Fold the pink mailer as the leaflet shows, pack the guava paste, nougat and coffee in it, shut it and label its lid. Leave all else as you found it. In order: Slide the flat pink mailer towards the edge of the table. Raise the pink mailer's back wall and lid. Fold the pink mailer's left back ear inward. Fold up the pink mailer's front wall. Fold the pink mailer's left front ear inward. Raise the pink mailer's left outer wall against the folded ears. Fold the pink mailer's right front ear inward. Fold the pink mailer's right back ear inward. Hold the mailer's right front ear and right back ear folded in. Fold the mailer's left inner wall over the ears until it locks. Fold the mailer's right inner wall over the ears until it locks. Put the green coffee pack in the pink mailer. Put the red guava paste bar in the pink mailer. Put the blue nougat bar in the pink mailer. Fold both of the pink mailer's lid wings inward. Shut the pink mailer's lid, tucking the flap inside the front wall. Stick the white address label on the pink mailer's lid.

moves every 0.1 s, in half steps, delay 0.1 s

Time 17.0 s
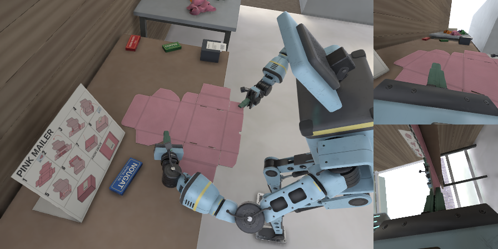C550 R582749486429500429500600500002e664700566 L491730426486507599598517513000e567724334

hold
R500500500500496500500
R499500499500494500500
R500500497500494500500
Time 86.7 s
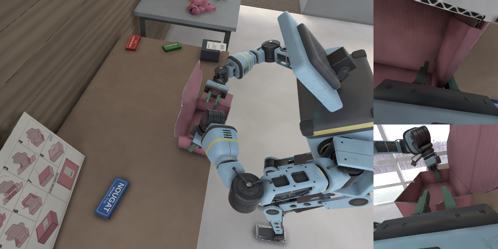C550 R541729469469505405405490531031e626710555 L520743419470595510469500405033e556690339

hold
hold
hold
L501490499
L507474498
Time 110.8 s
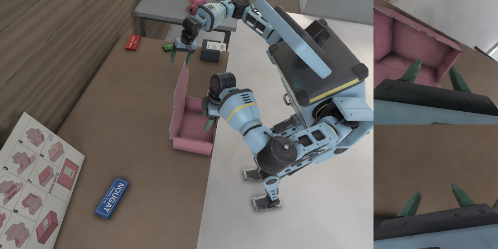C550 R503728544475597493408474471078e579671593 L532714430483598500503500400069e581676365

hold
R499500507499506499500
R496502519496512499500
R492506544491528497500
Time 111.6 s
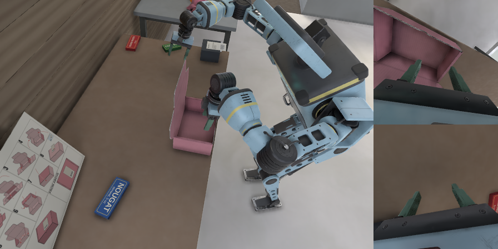C550 R499730562477597493403478513078e582673596 L532714430483598500503500400069e581676365

R479510606484568491500e503504503
R479508606484566491500e499506499
R480510604486564492500e491508495
R480510601488562492500e483508487
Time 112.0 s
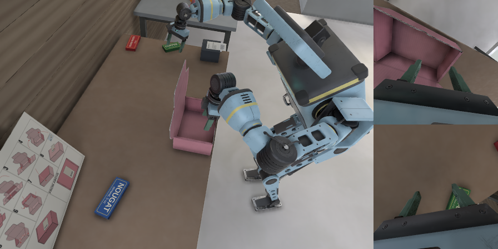C550 R495732585480597491422489561078e583675597 L532714430483598500503500400069e581676365

R481510597488558492500e474508478
R485508578491546495500
R489506556496532496500
R494502530499516499500
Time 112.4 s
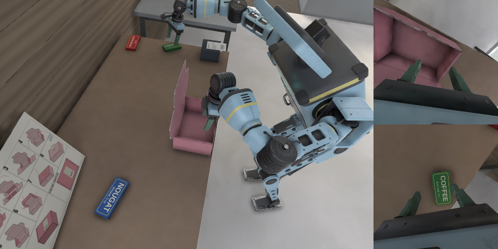C550 R492734604481598491451499587078e578677593 L532714430483598499503500400069e581676365

R496500510500506500500
hold
hold
hold
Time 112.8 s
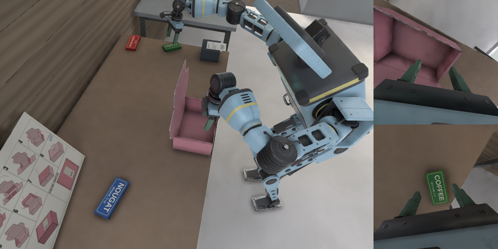C550 R491734607481598491456500590078e576678591 L532714430483598500503500400069e581676365

hold
hold
R501498501
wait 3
R500510500
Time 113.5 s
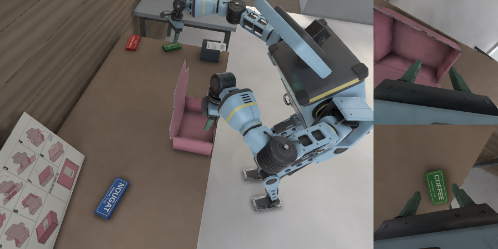C550 R491734607481598491456500590078e576678591 L532714430483598500503500400069e581676365

R501520501
R503538506
R503552506
R503550503
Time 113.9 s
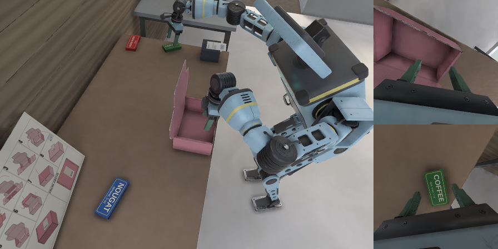C550 R492738607481598491456500590078e576680592 L532714430483598500503500400069e581676365

R501538501
R500522500
R499508499
R500502500500502500500
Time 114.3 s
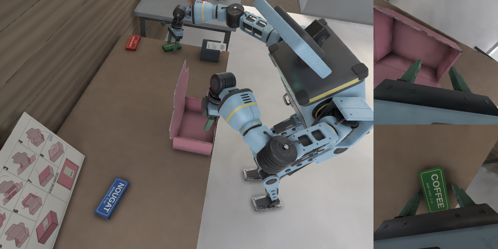C550 R492747608481598491456500590078e576683592 L532714430483598500503500400069e581676365

hold
hold
R500500500500500500497
R500500500500500500496
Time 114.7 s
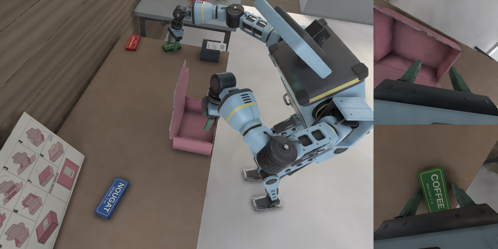C550 R492747608481598491457500590078e576683592 L532714430483598500503500400069e581676365

hold
R500500500500500500497
hold
R500500500500500500497
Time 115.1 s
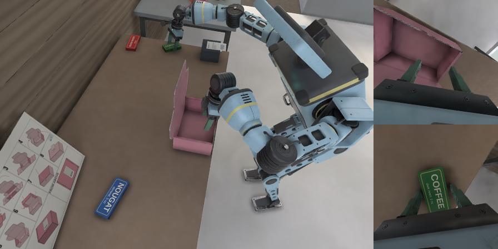C550 R492747608481598491457500590071e576683592 L532714430483598500503500400069e581676365

hold
R500500500500500500497
hold
R500500500500500500497
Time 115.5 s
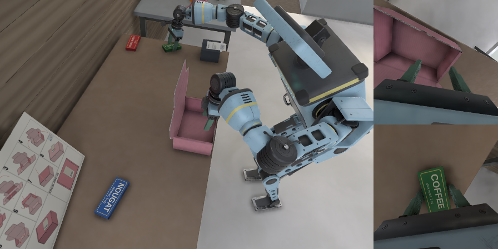C550 R492747608481598491457500590065e576683592 L532714430483598500503500400069e581676365

hold
R500500500500500500497
hold
R500500500500500500497
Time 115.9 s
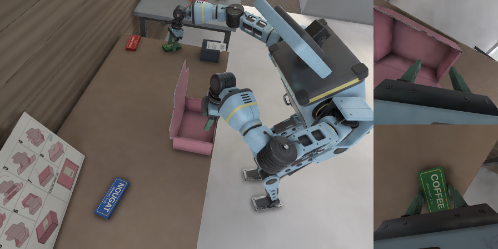C550 R492747608481598491457500590059e576683592 L532714430483598500503500400069e581676365

hold
R500500500500500500497
hold
hold
R500500500500500500496
R500500500500500500509
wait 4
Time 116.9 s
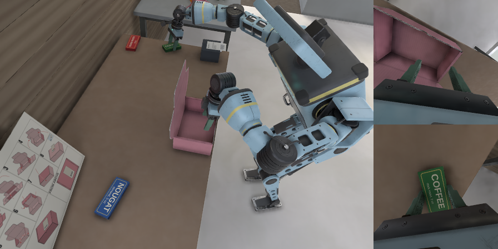C550 R492747608481598491457500590055e576683592 L532714430483598500503500400069e581676365

R500494500 L507500495
R501484499 L517500488
R501464496 L537500475
R504446490 L559500460
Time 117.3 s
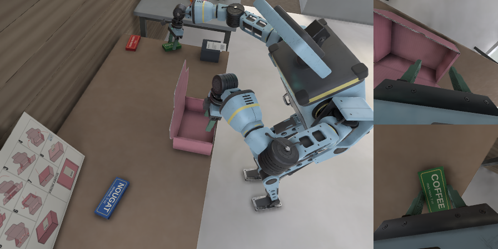C550 R492745608481598491457500590055e576683592 L535714428482598500503500400069e582676363

R513440471500502500500 L576500448
R524446448499506499500 L584500442
R533456427499508499500 L588498440
R539466414499510499500e542480528 L587498441
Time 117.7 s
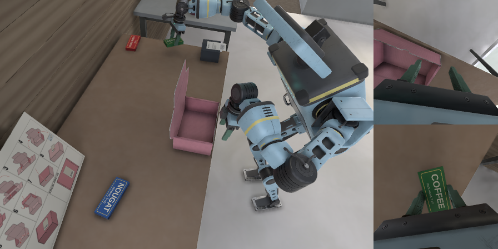C550 R496733599481598492459500591055e581677596 L552714416482598500503500400069e592677350

R543472406500510500500e536480523 L577500449
R543474404499510499500 L563500458
R543474404499510499500 L539500473
R542474405500510497500 L518500487
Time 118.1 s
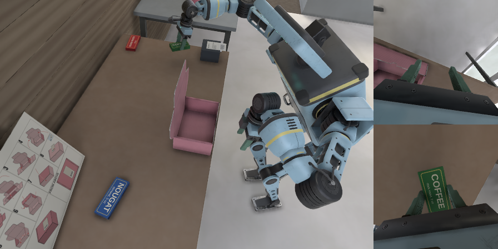C550 R505726579480598493467500594055e589673601 L567714406482598500503500400069e606678338

R540474404500510497500 L507500495
R542474402499510499500
R543474404499510499500
R542474405499510499500
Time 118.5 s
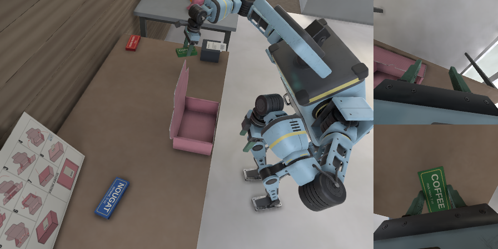C550 R514721557480598495474500597055e590671601 L569714405482598499503500400069e609678336

R542474405500510500500
R542472405500510500500e471486476
R542472405500510497500e463488469
R542474405500512497500e460482463
